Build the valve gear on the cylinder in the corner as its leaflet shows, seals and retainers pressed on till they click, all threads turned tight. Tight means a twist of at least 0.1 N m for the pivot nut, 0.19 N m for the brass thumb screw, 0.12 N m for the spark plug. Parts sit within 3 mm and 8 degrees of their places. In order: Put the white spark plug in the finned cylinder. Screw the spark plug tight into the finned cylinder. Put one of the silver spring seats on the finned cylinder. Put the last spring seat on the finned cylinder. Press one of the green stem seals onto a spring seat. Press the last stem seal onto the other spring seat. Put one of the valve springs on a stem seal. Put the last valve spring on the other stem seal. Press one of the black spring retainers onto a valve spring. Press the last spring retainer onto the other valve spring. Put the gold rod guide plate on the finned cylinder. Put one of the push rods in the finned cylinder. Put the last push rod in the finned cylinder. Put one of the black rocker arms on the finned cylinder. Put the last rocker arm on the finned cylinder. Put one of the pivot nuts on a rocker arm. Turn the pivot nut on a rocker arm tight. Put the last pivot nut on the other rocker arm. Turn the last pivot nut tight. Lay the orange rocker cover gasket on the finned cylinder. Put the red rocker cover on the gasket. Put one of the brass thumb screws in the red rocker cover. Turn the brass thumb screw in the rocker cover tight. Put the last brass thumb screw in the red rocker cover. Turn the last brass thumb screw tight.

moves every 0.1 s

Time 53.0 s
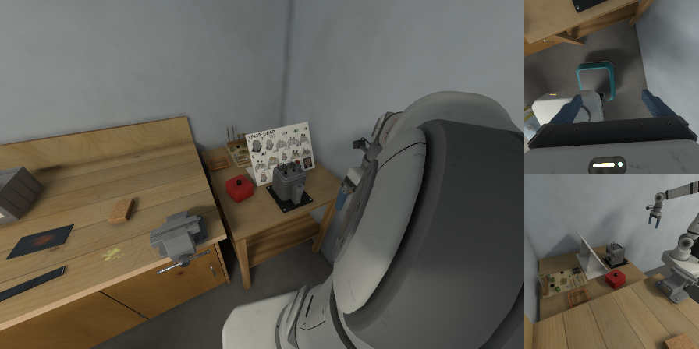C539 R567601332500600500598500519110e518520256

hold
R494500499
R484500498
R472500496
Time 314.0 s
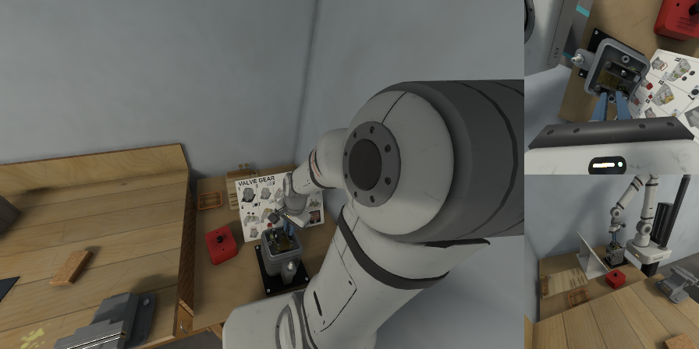C539 R521644338500600500430500572014e525519272

hold
R501500499500512500500
R501500499500534500500
R501500499499551500500
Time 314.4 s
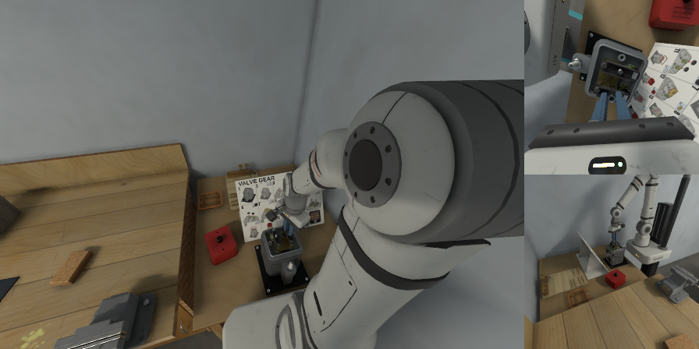C539 R521644338500600500447500585014e525519272

R501500499499557500500
R501500499499557500500
R501500499499557500500
R501500499499557500500
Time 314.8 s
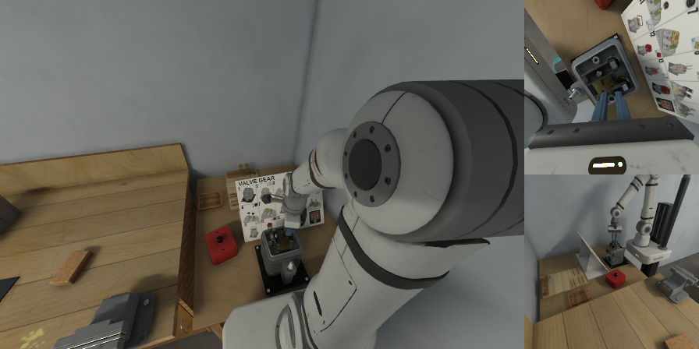C539 R521644338500600500526500597014e525519272

R501500499499557500500
R501500499499558500500
R501500499499558500500
R501500499499557500500
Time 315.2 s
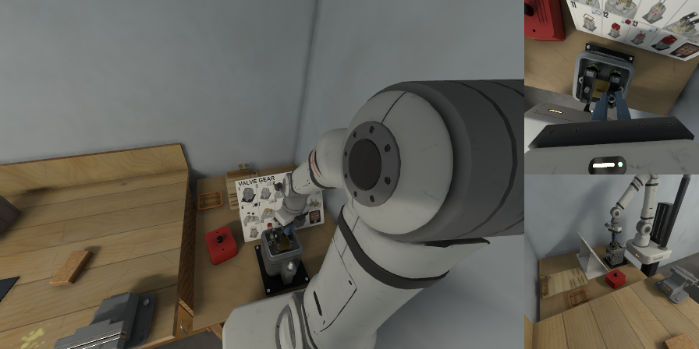C539 R521644338500600500589500546014e525519272

R500500499499557500500
R500500499499557500500
R500500499499557501500
R500500499500557501500
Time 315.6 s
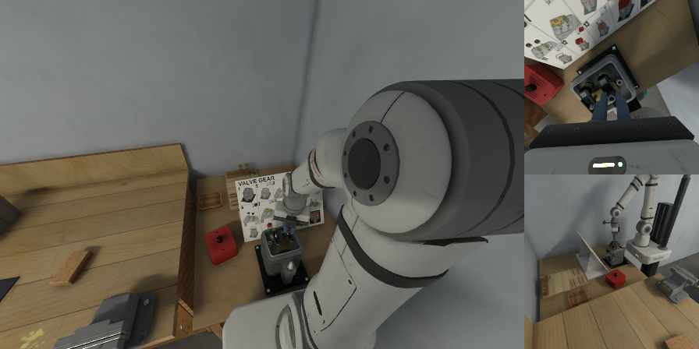C539 R521644338500600500597500475014e525519272

R500500499500557500500
R500500499500557500500
R500500499499557500500
R500500499499557501500
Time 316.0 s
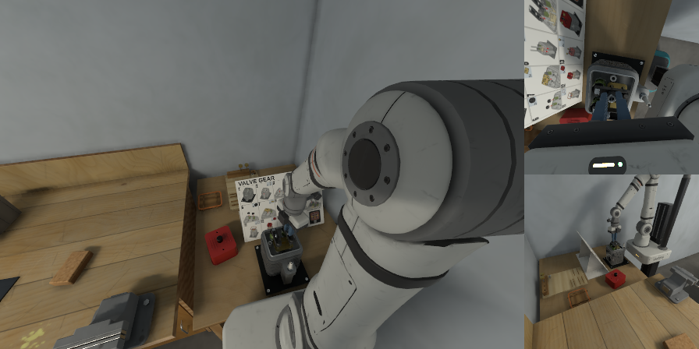C539 R521644338500600500538500407014e525519272

R500500499500557501500
R500500499500556500500
R500500499500556500500
R500500499499557500500
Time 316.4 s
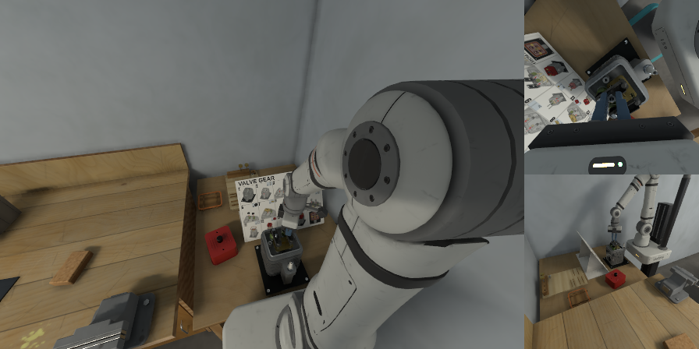C539 R521644338500600500468500405014e525519272

R500500499499558500500
R500500499500546500500
R500500500500523500500
R500500500500507500500
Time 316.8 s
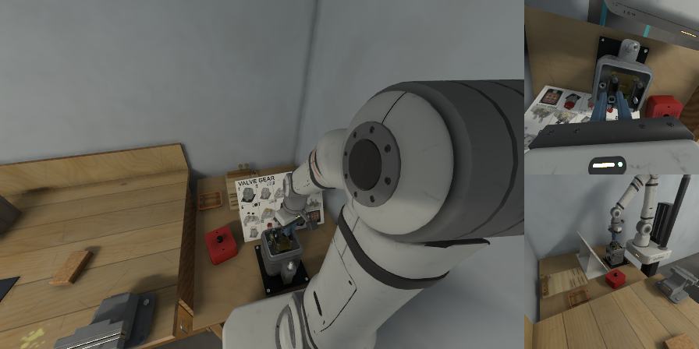C539 R521644338500600500414500449016e525519272

hold
hold
R500499500500500500510
hold
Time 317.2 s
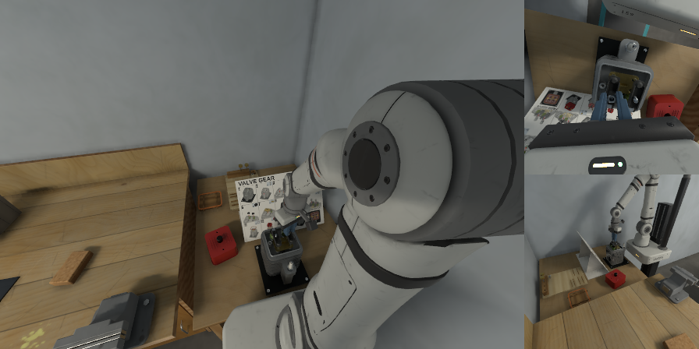C539 R521644338500600500413500450019e525519272

hold
R500500500
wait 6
R500501500
hold
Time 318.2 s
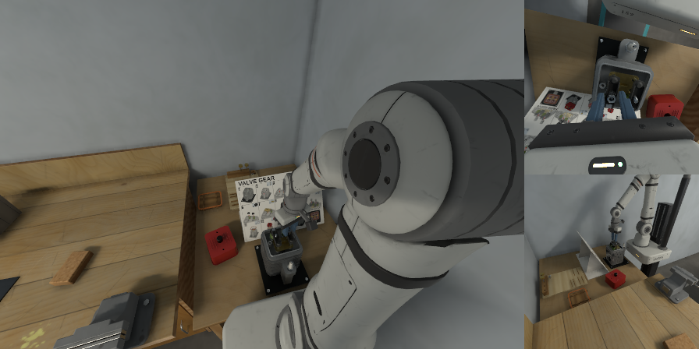C539 R521644338500600500413500450026e525519272

hold
hold
R500490500
R499480503
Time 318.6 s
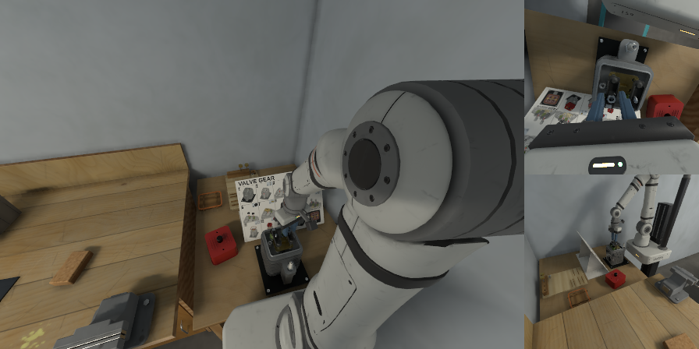C539 R521643338500600500413500450026e525519271

R496472513502501502500
R492470527503502503500
R488470542504502504500
R484472553505503506497
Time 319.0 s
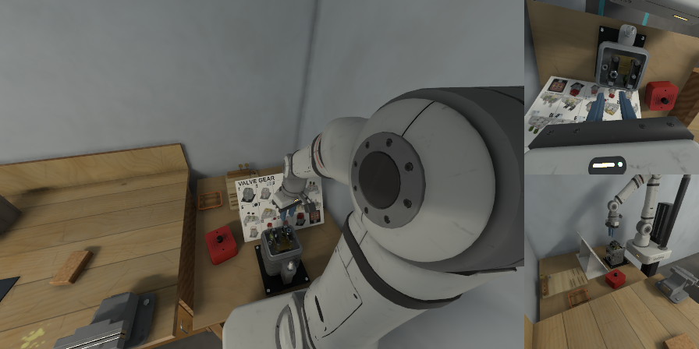C539 R518630348496600504412499452026e525519269

R483475558506503506500
R482478560507502506500
R482482561507502506500
R482487562507502506500
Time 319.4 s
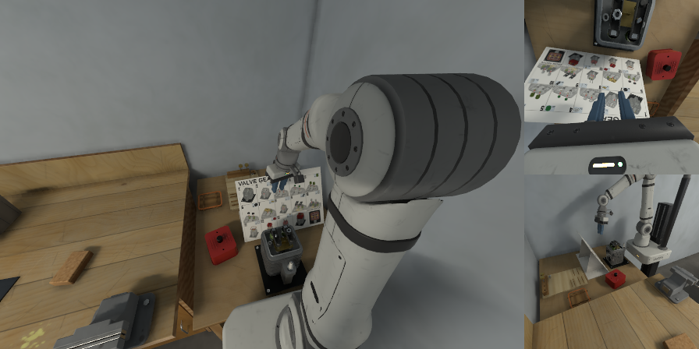C539 R511621373488598513411495455023e524520283

R482493563507501506500
R481497563507501506500
R481503563506500506500
R482508563506500505500
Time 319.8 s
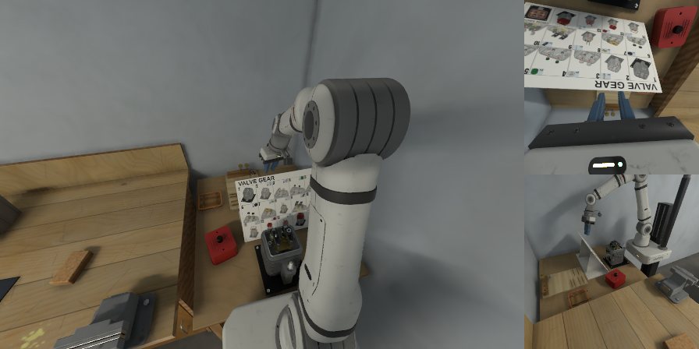C539 R504619400480596521411492456023e522525302

R482514562507499505500
R482519561507498504500
R483524559507498504500
R484529557507498503500
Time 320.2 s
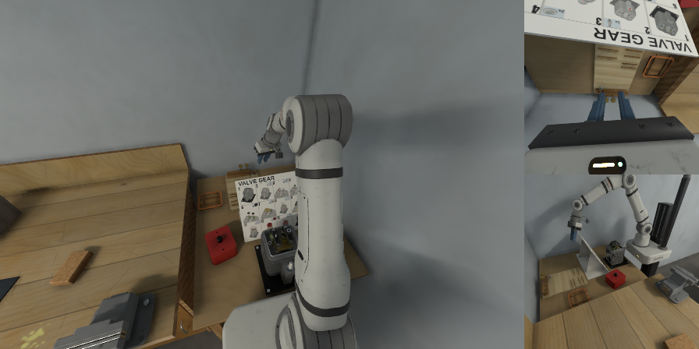C539 R496626425474592529412490453023e520536323

R485534554507497503500
R485537552506496502500
R485541550506496502500
R485544548507496501500
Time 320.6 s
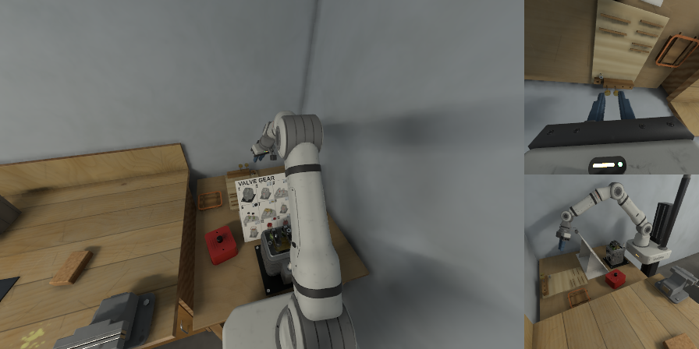C539 R490641447470589534415491447023e518552342

R487547545507496501500
R488550542507495500500
R489552539507495500500
R489552536506495500500
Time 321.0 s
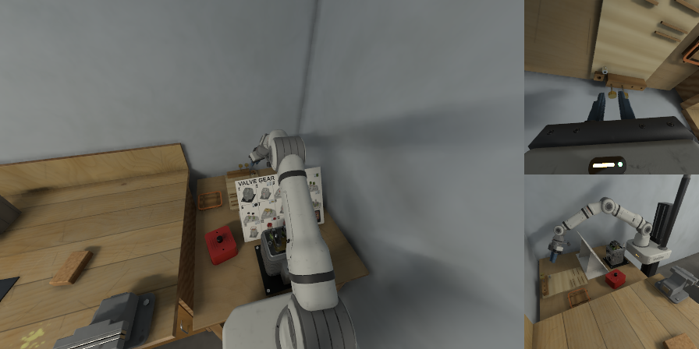C539 R485662465467585540419496441023e515575357

R491547529505496500500
R493540521505497500500
R496529512504498500500
R499522505
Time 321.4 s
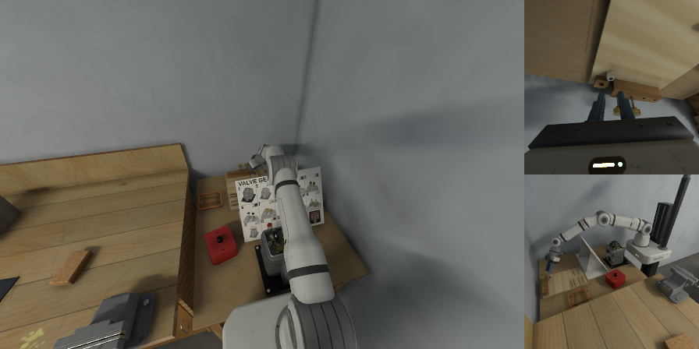C539 R482679475465583543422500437023e514594364

R500512501
hold
hold
R501500500
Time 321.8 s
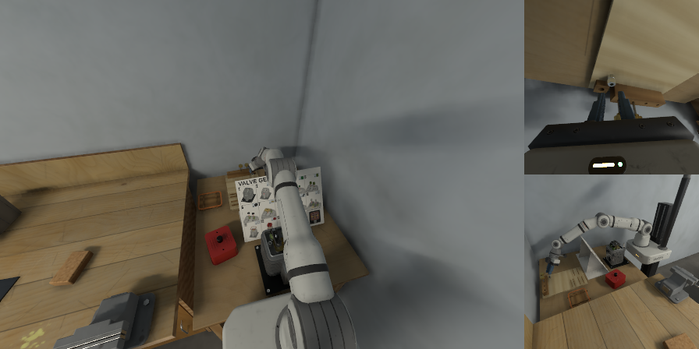C539 R482682475464583543422500437023e514597365

hold
R500504500
R498511499500499500500
R498516499
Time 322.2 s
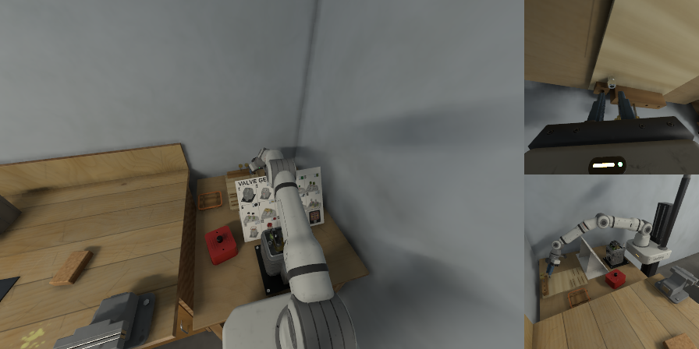C539 R482684475464583543423500437023e514598365

R499515500
R500511499
R500508499
R500505500
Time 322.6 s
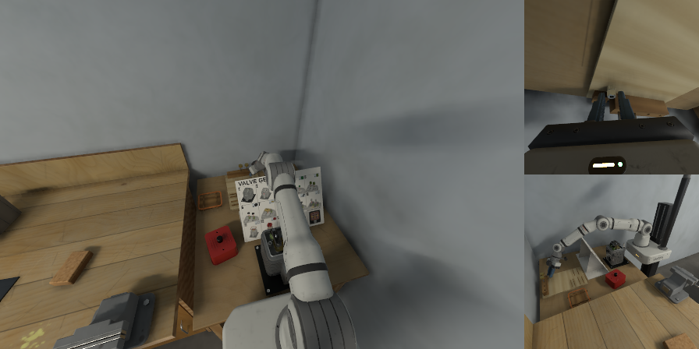C539 R481689475464583543423500436023e514602366

hold
hold
hold
R500500500500500499477
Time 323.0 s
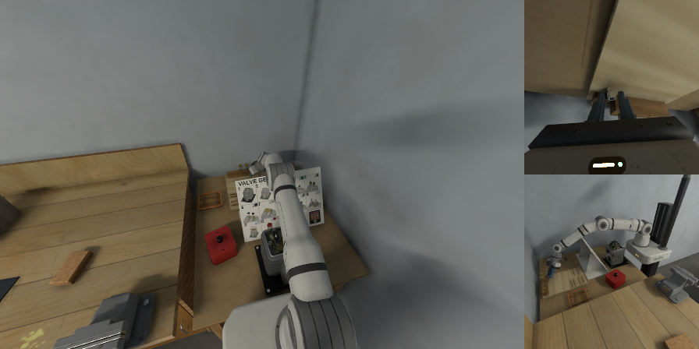C539 R481690475464583543423500436023e514602366

hold
R500499499500500500500
R500499499
hold
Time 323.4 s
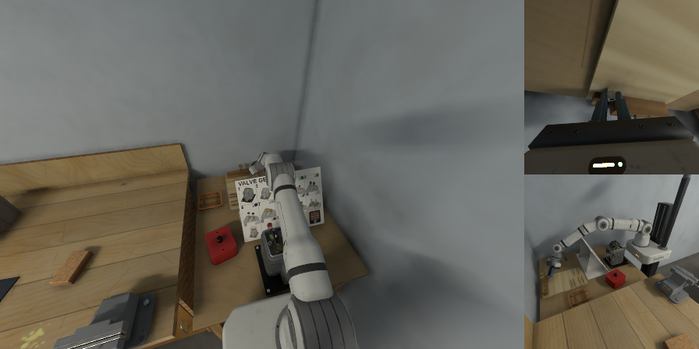C539 R481690475465583543423500436014e513602366

R500500500
hold
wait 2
R500490499
R500480498501498499500
